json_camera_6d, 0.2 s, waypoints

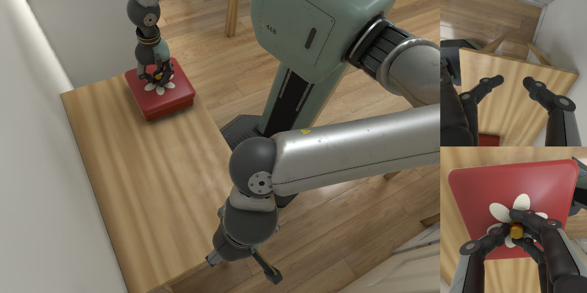R -189 -206 901, -5 47 88, 88 -40 26, 11, tips 0 -12 144, 23 3 145, 0 16 147, -23 3 144. L 24 206 612, -7 48 87, -81 49 -33, 28, tips 0 23 145, 23 -99 133, 0 -23 147, -23 -99 133. Base. Camera 784, 7 -48 -87
{"right": {"position": [-0.189, -0.206, 0.901], "rotation": [-0.474, -0.788, 0.394, 0.879, -0.397, 0.264], "gripper": 0.011, "thumb": [0.000, -0.012, 0.144], "index": [0.023, 0.003, 0.145], "middle": [0.000, 0.016, 0.147], "ring": [-0.023, 0.003, 0.144]}, "left": {"position": [0.024, 0.206, 0.612], "rotation": [0.587, 0.728, -0.353, -0.806, 0.488, -0.334], "gripper": 0.028, "thumb": [0.000, 0.023, 0.145], "index": [0.023, -0.099, 0.133], "middle": [0.000, -0.023, 0.147], "ring": [-0.023, -0.099, 0.133]}, "base": [0.000, 0.000, 0.000]}

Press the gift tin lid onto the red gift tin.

{"right": {"position": [-0.190, -0.204, 0.905], "rotation": [-0.473, -0.788, 0.394, 0.879, -0.396, 0.264], "gripper": 0.000, "thumb": [0.000, -0.006, 0.142], "index": [0.023, 0.004, 0.145], "middle": [0.000, 0.005, 0.143], "ring": [-0.023, 0.002, 0.144]}, "left": {"position": [0.024, 0.206, 0.612], "rotation": [0.595, 0.719, -0.358, -0.801, 0.498, -0.332], "gripper": 0.028, "thumb": [0.000, 0.023, 0.145], "index": [0.023, -0.102, 0.129], "middle": [0.000, -0.023, 0.147], "ring": [-0.023, -0.102, 0.129]}, "base": [0.000, 0.000, 0.001]}
